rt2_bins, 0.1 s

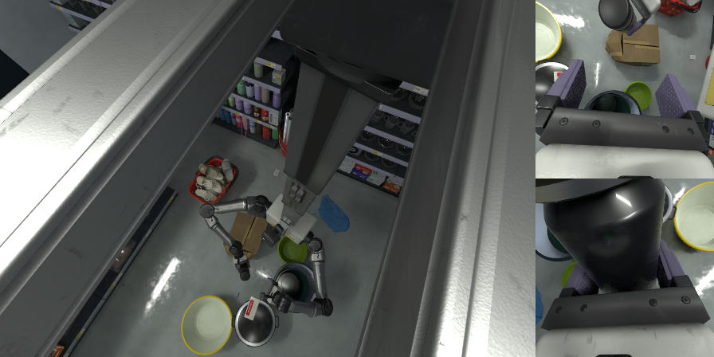R 451 -71 746, 40 66 -63, 85 -52 -1, 70. L 448 131 954, 1 -72 -69, -98 -14 14, 94. Base. Camera 378 86 2518, -30 -23 -92, -61 79 0

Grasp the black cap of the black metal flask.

0 122 138 125 129 127 138 91 129 116 115 130 132 122 0 128 128 128
